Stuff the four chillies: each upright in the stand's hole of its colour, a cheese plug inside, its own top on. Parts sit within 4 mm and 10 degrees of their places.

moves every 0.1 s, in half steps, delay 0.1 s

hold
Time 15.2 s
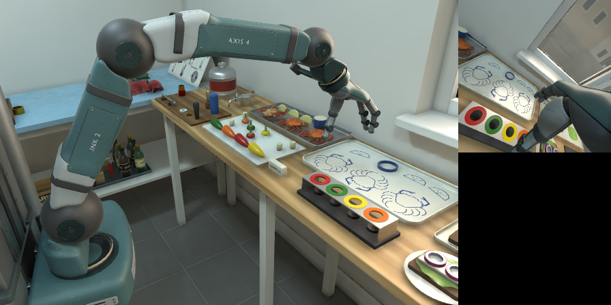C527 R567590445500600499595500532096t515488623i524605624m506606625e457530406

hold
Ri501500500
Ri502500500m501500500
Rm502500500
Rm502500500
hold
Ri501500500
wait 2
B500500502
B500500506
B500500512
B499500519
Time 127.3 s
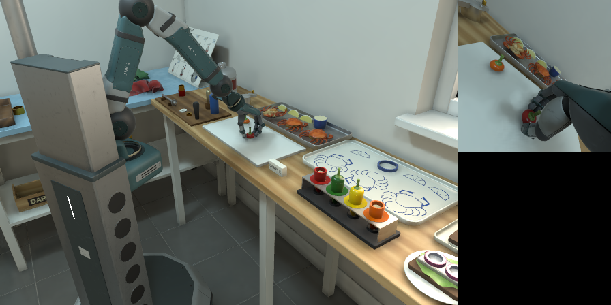C527 R515643561500600500591500541028t515524625i524568626m507567626e435526522

Ri500498499m499496499
R500500500
R500498500
R502486496500502500500
R505468489500504500500
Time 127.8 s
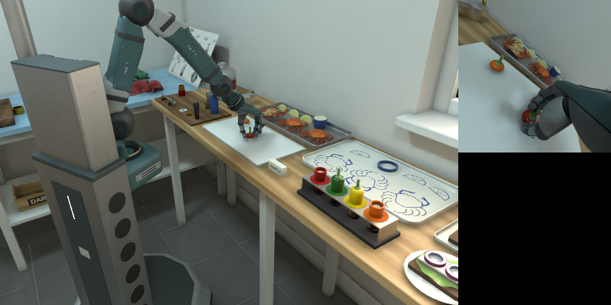C527 R515642561500600500591500541027t515525625i524567625m506567626e434525521

R514456467500508500500
R527454441500516500500
R540460418500522500500
R545466407500524500500
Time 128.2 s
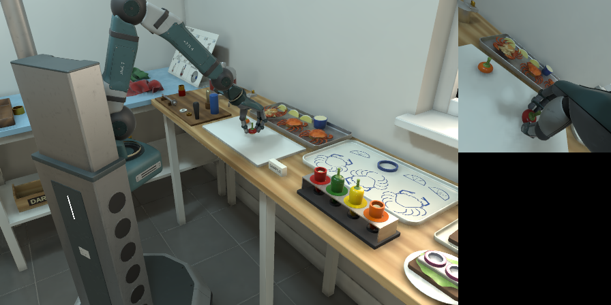C527 R518634553500600500594500533027t515525625i524567625m506567626e429523517

R546474401500524500500
R548478399500526500500
R549480395500526500500
R549482395498524500500
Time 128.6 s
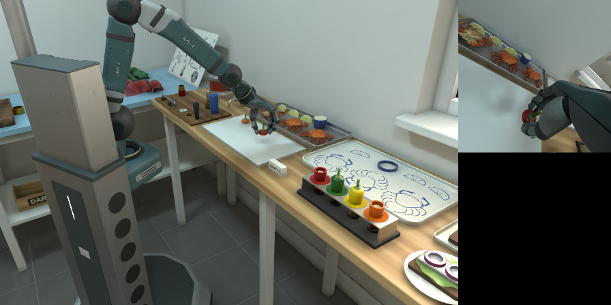C527 R527629536500600501598500518027t515525625i524567625m506567626e430523514

R547486395498522500500
R549486395498522500500
R547486395500522500500
R549488393500522500500
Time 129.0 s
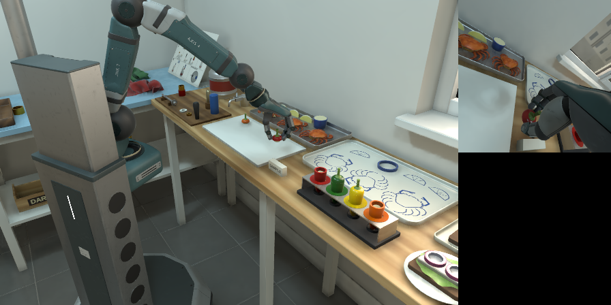C527 R536626516500600500600500501027t515525625i524567625m506567626e434524511

R547490393498522498500
R547490395498520498500
R547490395498518500500
R547490395498518500500
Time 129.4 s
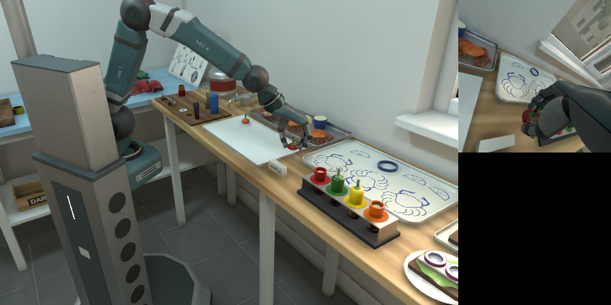C527 R546623495500600500599500486027t515525625i524567625m506567626e441527506

R544494398500518500500
R541494406500516498500
R533496421498512498500
R525496441498508500500
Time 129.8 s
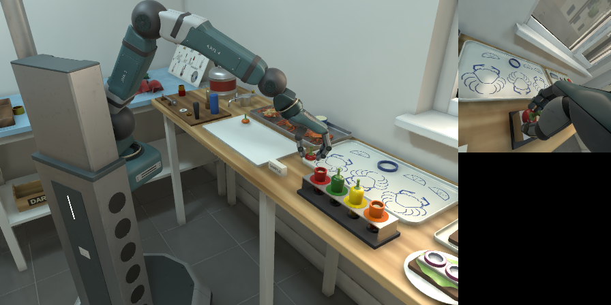C527 R555622475500600501596500474027t515525625i524567625m506567626e449531500

R514498463
R506500483500502500500
R501500494
hold
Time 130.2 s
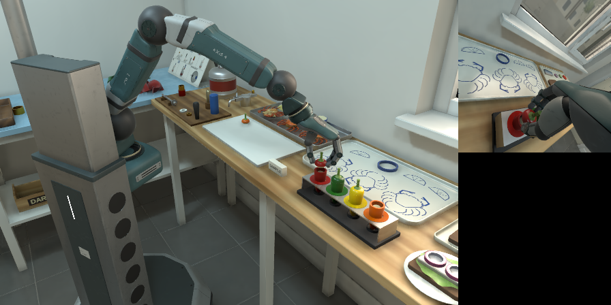C527 R559621467499600500595501470027t515525625i524567625m506567626e453534497

hold
R500512500
R502522498
R502524498
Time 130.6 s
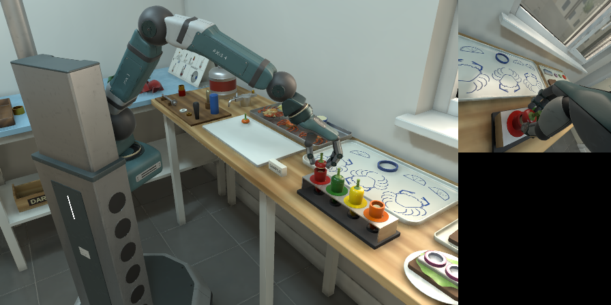C527 R559623467500600500595500470027t515525625i524567625m506567626e454535496

R502516500
R500508502
hold
hold
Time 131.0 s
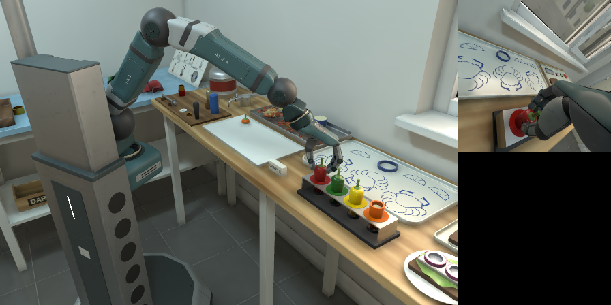C527 R559626467500600500595500470027t515525625i524567625m506567626e455535496

hold
Rt500502499i500499500m500499499
R500498500t500501500i500499500m500499500
Rt500498500i500502500m500502500
R500496498t500496500i500505500m500504500
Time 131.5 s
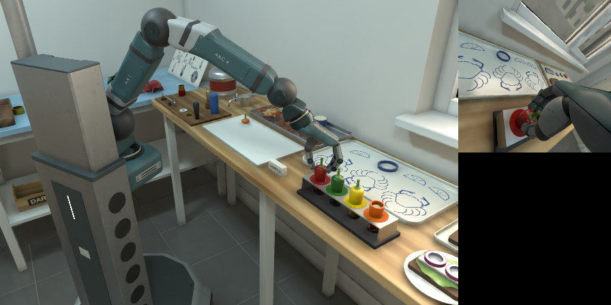C527 R559625467500600500595500470029t515524625i524567625m506567626e455535496

R500494500t500491500i500510500m500511500
R498488502t500493500i500507501
R494476515500498500500t500496500m500506500
R488466533500496500500i500501500
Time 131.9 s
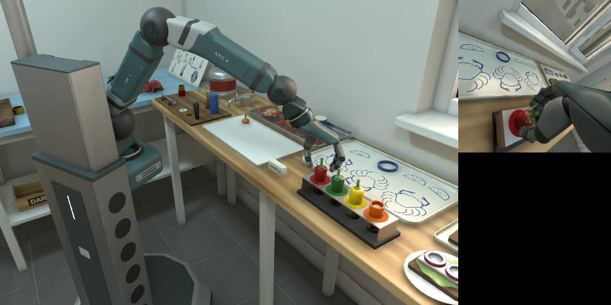C527 R559623468500600500595500470046t515516625i524576626m506578626e453534497

R476470564500490500500
R465482591500484500500
R459494608500482500500
R461502612500480500500
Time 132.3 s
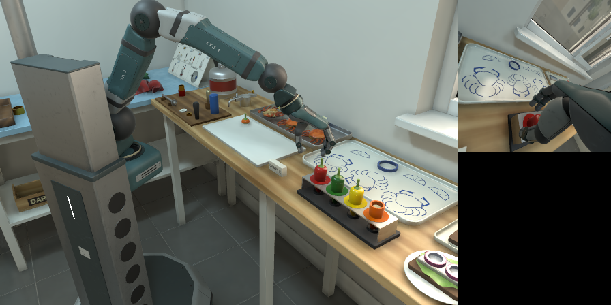C527 R552619484500600500598500480046t515516625i524576625m506577626e445529503

R461506612500480500500
R460508614500478500500
R460510614502478500500
R460512614502478502500
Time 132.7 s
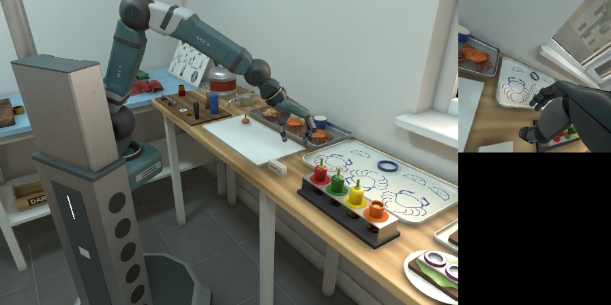C527 R545620503501600499600499493046t515516625i524576625m506577626e439526507

R460512614502476502500
R460512614500476500500
R458514616500476500500
R458514616502474500500
